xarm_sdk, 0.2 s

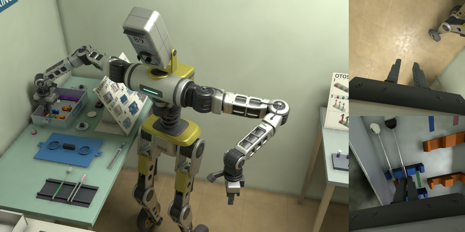R 138 -701 852, 0 0 -100, -33 94 0, 6. L 248 458 949, 1 0 -100, -85 -52 -1, 29. Base. Camera 1185 808 2105, -67 -43 -61, -53 85 -1
right.set_servo_cartesian([138.2, -700.7, 851.9, -180.0, 0.0, -160.9])
right.set_gripper_position(44)
left.set_servo_cartesian([248.1, 458.3, 948.6, -179.6, 0.1, -58.4])
left.set_gripper_position(228)
base.move(0.0, 0.0, 0.0)

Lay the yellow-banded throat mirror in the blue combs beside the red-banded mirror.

right.set_servo_cartesian([138.1, -700.7, 852.1, -179.9, 0.0, -160.9])
right.set_gripper_position(122)
